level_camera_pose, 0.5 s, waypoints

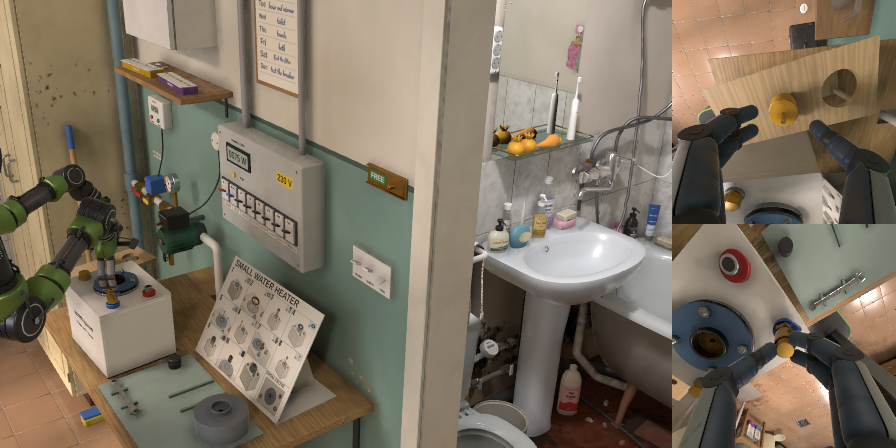R -591 938 1749, 0 100 -1, 14 -1 -99, 12, tips 0 -15 145, 12 14 146, -12 13 146. L -714 981 2084, 0 100 0, 91 0 41, 56, tips 0 37 145, 12 -36 147, -12 -36 146. Base. Camera 1207, 0 40 92, 100 -1 0
R352734687500600499514499401012t500500500i500500500m500500500 L322745771500600500591500541056t500500500i500500500m500500500 B500500500

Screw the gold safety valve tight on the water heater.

R352734687500600500502500400018t500496500i500503500m500503500 Li500500499
